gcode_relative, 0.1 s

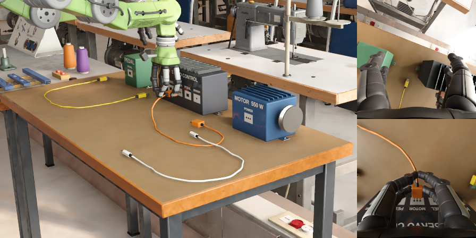R 529 65 59, -7 -2 -100, -20 98 0, 0, tips 19 -2 146, 18 7 148, -18 19 146, -18 -17 146. L 614 283 194, 51 8 -86, 44 -88 19, 126, tips 18 74 147, 18 -74 147, -18 -74 147, -18 74 147. Base. Camera -134 -1638 573, 36 88 -31, 92 -39 -3

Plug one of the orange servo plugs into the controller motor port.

T1 G91 G1 X2.3 Y0.9 Z-0.3
